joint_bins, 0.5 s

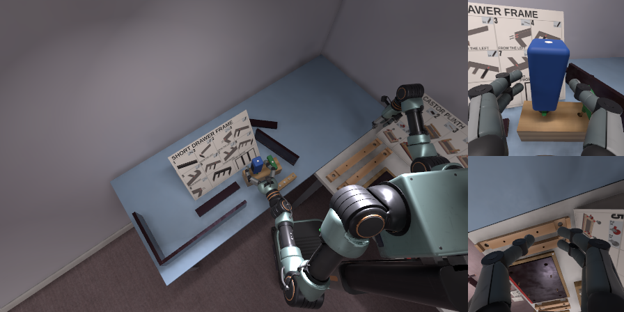R joints 26 0 82 -2 -109 74, 541 -244 187, -4 -3 -100, 27 -96 2, 36, tips 0 -27 145, 12 26 147, -12 26 147. L joints -40 18 105 -105 -25 -142, 387 388 165, 94 28 -21, 29 -96 1, 74, tips 0 46 145, 12 -45 146, -12 -45 147. Torso joints 932. Base. Camera -9 544 1195, 41 -5 -91, -10 -100 1

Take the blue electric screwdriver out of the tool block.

128 128 128 128 128 128 72 128 128 128 128 128 128 128 128 128 128 128 128 128 128 128 122 128 122 128 128 135 128 128 134 128 128 128 128 128
